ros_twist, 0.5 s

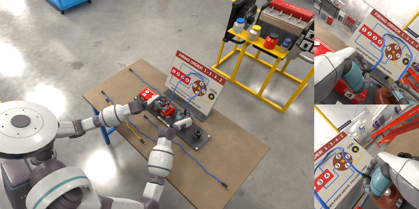R 924 -84 111, 70 64 -32, 68 -74 0, 1, tips 26 42 133, 30 71 134, 8 56 79. L 885 42 96, 54 -75 -40, -81 -58 0, 1, tips 28 -42 133, 31 -71 135, 9 -56 79. Base. Camera 173 -640 1369, 41 46 -79, 75 -66 0

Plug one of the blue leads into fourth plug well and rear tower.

right_twist: {linear: {x: 0.004, y: -0.013, z: -0.009}, angular: {x: -0.19, y: 0.21, z: 0.00}}
right_gripper: {position: 0.000}
right_thumb: {thumb_x: 0.000, thumb_y: 0.000, thumb_z: 0.000}
right_index: {index_x: 0.000, index_y: 0.000, index_z: 0.000}
right_middle: {middle_x: 0.000, middle_y: 0.000, middle_z: 0.000}
left_twist: {linear: {x: -0.003, y: 0.008, z: -0.008}, angular: {x: 0.10, y: 0.07, z: 0.00}}
left_gripper: {position: 0.000}
left_thumb: {thumb_x: 0.000, thumb_y: 0.000, thumb_z: 0.000}
left_index: {index_x: 0.000, index_y: 0.000, index_z: 0.000}
left_middle: {middle_x: 0.000, middle_y: 0.000, middle_z: 0.000}
cmd_vel: {linear: {x: 0.000, y: 0.000}, angular: {z: 0.000}}
